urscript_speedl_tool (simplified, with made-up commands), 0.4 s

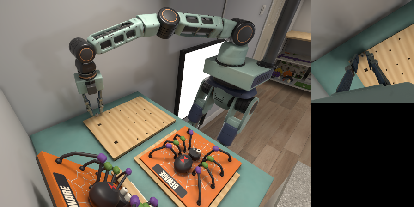R -260 448 599, -7 99 15, 89 0 45, 29. Camera 486, 1 57 82, 100 -2 0

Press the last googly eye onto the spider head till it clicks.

speedl(in_tool([-0.006, 0.000, 0.032, 0.00, 0.00, 0.00]), a=5)
rq_move(202)
